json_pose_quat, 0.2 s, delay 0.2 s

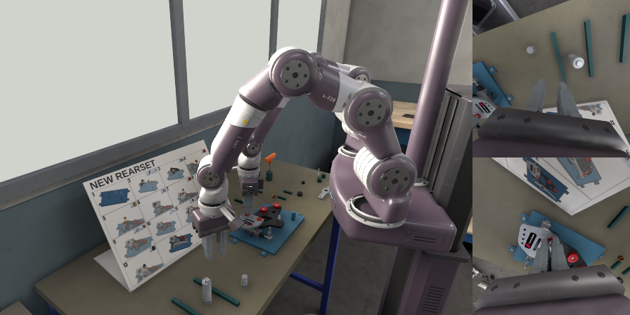R 400 34 82, 0 0 -100, 32 -95 0, 9. L 433 277 101, 0 0 -100, 73 68 0, 27. Base. Camera 228 864 623, 23 -89 -39, -97 -25 0
{"right": {"position": [0.400, 0.034, 0.082], "rotation": [0.002, -0.987, -0.160, 0.001], "gripper": 0.009}, "left": {"position": [0.433, 0.277, 0.101], "rotation": [0.001, 0.398, 0.917, -0.002], "gripper": 0.027}, "base": [0.000, 0.000, 0.000]}

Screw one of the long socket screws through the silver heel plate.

{"right": {"position": [0.400, 0.033, 0.077], "gripper": 0.000}}
